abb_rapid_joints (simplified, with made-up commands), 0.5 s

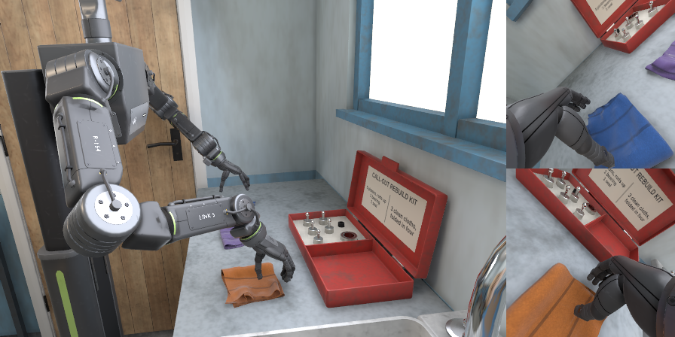R joints 14 47 -50 104 16 -55 51, 438 -216 28, -9 -1 -100, 99 7 -9, 46, tips 13 10 105, 17 69 105, 3 68 106, -11 69 102, -23 71 92. L joints 8 70 -56 124 5 -51 77, 369 277 81, 0 0 -100, -100 -1 0, 81, tips 12 10 103, 18 -89 104, 3 -89 105, -11 -90 102, -23 -87 86. Torso joints 851. Base. Camera 348 -926 514, 8 96 -28, 99 -9 -5
T_ROB_R: MoveAbsJ [14.2,46.7,-50.2,104.1,15.9,-55.2,51.1], v10, fine, tool0;
T_ROB_R: g_MoveTo 45.8;
T_ROB_R: Set_thumb [12.8,10.1,104.8];
T_ROB_R: Set_index [17.5,68.6,105.3];
T_ROB_R: Set_middle [3.1,68.5,105.6];
T_ROB_R: Set_ring [-10.8,69.5,102.1];
T_ROB_R: Set_little [-22.8,71.1,91.6];
T_ROB_L: MoveAbsJ [8.3,70.4,-55.8,124.1,4.8,-51.3,76.5], v10, fine, tool0;
T_ROB_L: g_MoveTo 80.6;
T_ROB_L: Set_thumb [12.5,10.5,102.8];
T_ROB_L: Set_index [17.6,-89.3,104.1];
T_ROB_L: Set_middle [3.2,-89.3,105.2];
T_ROB_L: Set_ring [-10.6,-90.1,102.1];
T_ROB_L: Set_little [-23.3,-87.0,86.2];
Set_torso [851.1];
Set_base [0.0,0.0,0.0];

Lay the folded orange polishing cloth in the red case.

T_ROB_R: MoveAbsJ [13.9,46.1,-50.3,102.8,15.2,-54.2,51.1], v20, fine, tool0;
T_ROB_R: g_MoveTo 45.9;
T_ROB_R: Set_thumb [13.0,10.6,104.5];
T_ROB_R: Set_index [18.2,68.4,105.5];
T_ROB_R: Set_middle [3.2,67.9,105.5];
T_ROB_R: Set_ring [-10.8,69.3,102.1];
T_ROB_L: Set_thumb [12.5,10.6,102.8];
T_ROB_L: Set_index [17.5,-89.4,103.8];
T_ROB_L: Set_middle [3.3,-89.5,105.1];
T_ROB_L: Set_ring [-10.5,-89.9,102.5];
T_ROB_L: Set_little [-23.4,-88.4,85.9];
Set_base [0.1,-0.1,0.0];
